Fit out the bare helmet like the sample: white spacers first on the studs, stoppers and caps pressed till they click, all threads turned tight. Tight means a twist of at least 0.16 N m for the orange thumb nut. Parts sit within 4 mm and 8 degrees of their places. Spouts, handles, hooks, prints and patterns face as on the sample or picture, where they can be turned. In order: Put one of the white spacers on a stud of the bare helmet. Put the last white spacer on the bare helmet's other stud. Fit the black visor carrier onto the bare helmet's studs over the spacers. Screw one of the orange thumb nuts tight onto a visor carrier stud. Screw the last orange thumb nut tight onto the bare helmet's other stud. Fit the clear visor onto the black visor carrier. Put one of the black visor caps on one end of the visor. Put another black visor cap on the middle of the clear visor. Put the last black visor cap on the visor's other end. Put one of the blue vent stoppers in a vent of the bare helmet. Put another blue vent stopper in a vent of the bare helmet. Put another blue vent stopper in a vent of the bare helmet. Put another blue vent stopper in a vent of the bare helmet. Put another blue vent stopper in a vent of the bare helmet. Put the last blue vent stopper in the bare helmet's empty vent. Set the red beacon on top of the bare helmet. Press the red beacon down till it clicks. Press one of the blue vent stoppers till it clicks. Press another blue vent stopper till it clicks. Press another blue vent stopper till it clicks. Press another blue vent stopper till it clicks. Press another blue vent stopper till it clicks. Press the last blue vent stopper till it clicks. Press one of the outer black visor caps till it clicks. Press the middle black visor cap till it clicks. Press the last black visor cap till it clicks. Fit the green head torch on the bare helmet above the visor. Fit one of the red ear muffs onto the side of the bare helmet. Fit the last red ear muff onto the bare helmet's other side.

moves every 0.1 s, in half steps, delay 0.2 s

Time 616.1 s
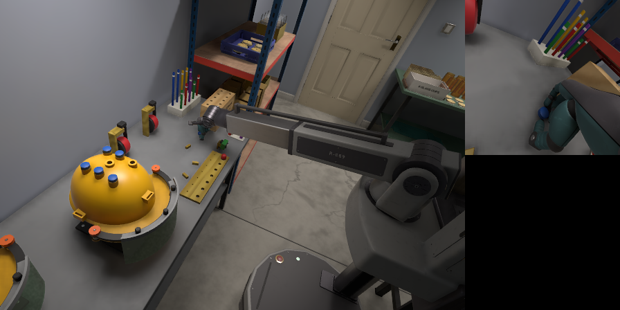C540 R496694507499600504477496597015t517524604i517572606m506536587r492532578l482532570e525638464

hold
Rt500502500i500497499
R498500501t501505500i501494499
hold
Ri500495500
Rt500502500i500495500
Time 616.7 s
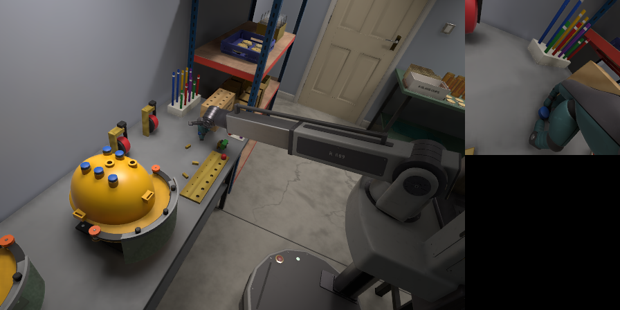C540 R496694507498600504477496597010t517527604i518568605m506536586r492532578l482532570e525638464

Ri501495499
Rt500502500i501495499
Rt500500499i500499499
Rt500502498i500497498m500499497r500499497l501500498
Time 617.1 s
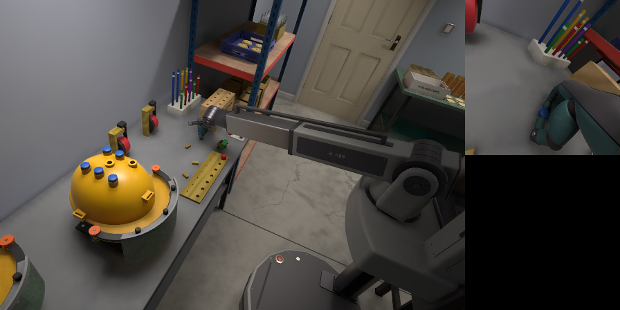C540 R495694507498600504477496597005t518529604i518563605m506536586r492532578l482532570e525638464

Rt500503498m500498496r500499496l502499496
Rt501504499i501495498m500498496r500499496
Rt500504499m500498496r500499496l501499496
Rm500498496r500499496l501499496
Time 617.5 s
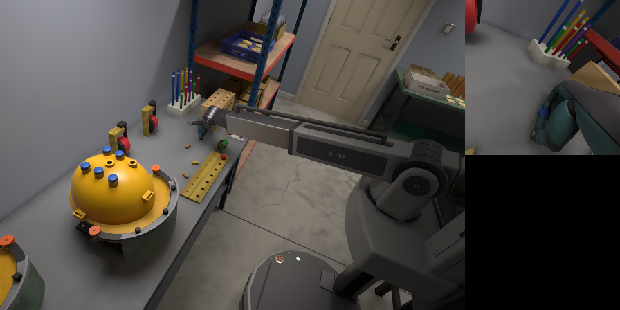C540 R495694507498600504477496597003t518531603i518562604m506535584r492531575l483532567e525638464

Rm501499496r500499496l501499496
Ri501494497m501499496r500499496l501500496
R500498500m500499496r500499496l501500497
R500488500m500499496r500499496l501500497
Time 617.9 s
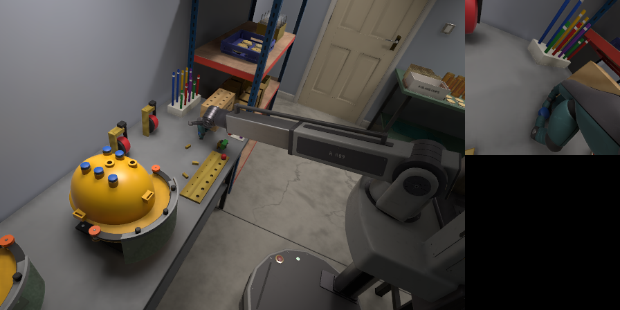C540 R495694507498600504477496597001t518532604i518563605m507533579r492530571l483530562e525638464

R499474498m500499496r500499496
R495460484
R490448467m500500497r500500497l500501499
R481438444
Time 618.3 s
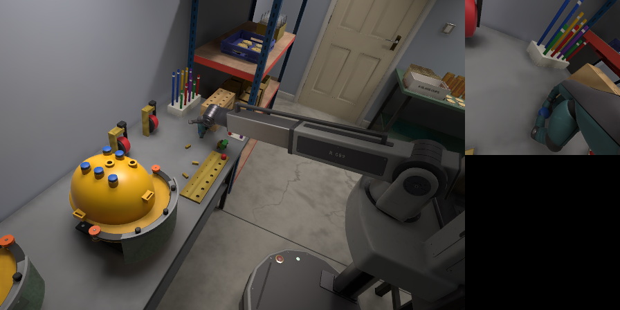C540 R495690506498600504477496597000t518532604i518563605m507532574r492528567l484530558e525634463

R477432425
R474432418m500501498r499500497
R475436415
R474438413
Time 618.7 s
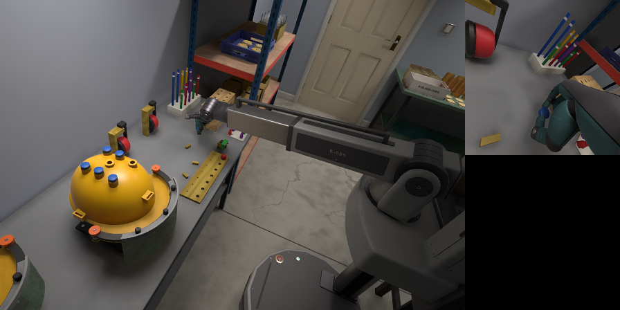C540 R491676493498600504477495597000t518532604i518563605m507532572r492528565l483531557e522621449

R473438411
R474438413
R476440412
R476440412
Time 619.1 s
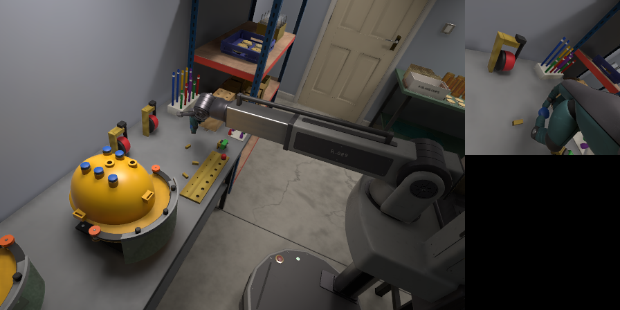C540 R486662473498600505477495597001t518532604i518563605m507533570r492528564l483531557e518609432

R476438412499500498500
R476440412
R475442410
R475442410
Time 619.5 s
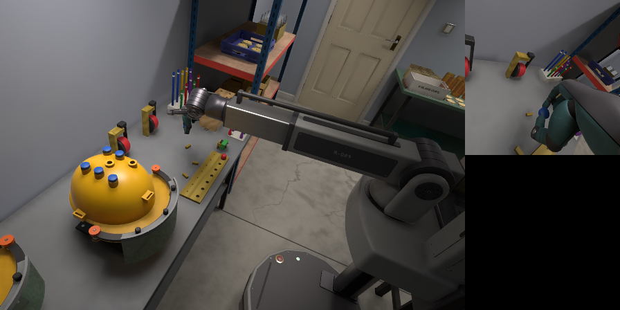C540 R481648453499600505477495597001t518532604i518563605m507533570r492528564l483531557e514597415

R475442410
R475442410
R475444410
R476450408
